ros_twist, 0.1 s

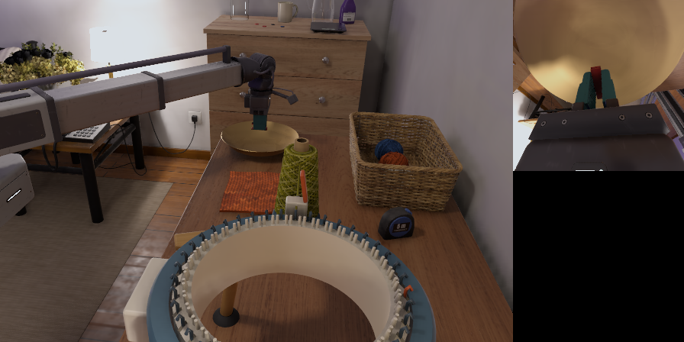R 607 659 79, 0 0 -100, 0 -100 0, 13. Base. Camera 741 -590 591, -10 87 -47, 99 12 2

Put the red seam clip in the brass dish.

twist: {linear: {x: 0.000, y: 0.000, z: -0.096}, angular: {x: 0.00, y: 0.00, z: 0.00}}
gripper: {position: 0.008}
cmd_vel: {linear: {x: 0.000, y: 0.000}, angular: {z: 0.00}}
